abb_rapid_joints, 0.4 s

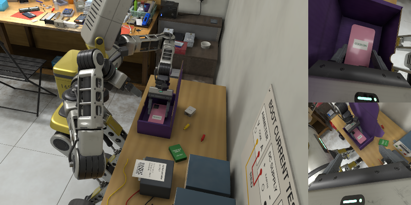R joints 90 58 -14 134 -48 103 31, 222 -170 318, 31 56 -77, 88 -47 1, 110. L joints 79 47 -87 132 -96 59 -4, 313 28 35, 1 -54 -84, -100 -3 0, 71. Torso joints 292. Base. Camera 458 -879 878, -14 75 -65, 97 22 5
T_ROB_R: MoveAbsJ [90.3,58.4,-14.5,134.1,-48.1,102.7,30.9], vmax, fine, tool0;
T_ROB_R: g_MoveTo 110.0;
T_ROB_L: MoveAbsJ [79.2,47.0,-86.8,132.2,-96.3,58.6,-4.3], vmax, fine, tool0;
T_ROB_L: g_MoveTo 71.1;
Set_torso [292.1];
Set_base [0.0,0.0,0.0];

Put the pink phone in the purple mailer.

T_ROB_L: MoveAbsJ [76.9,46.9,-88.3,131.5,-99.2,57.2,-4.9], vmax, fine, tool0;
T_ROB_L: g_MoveTo 86.1;
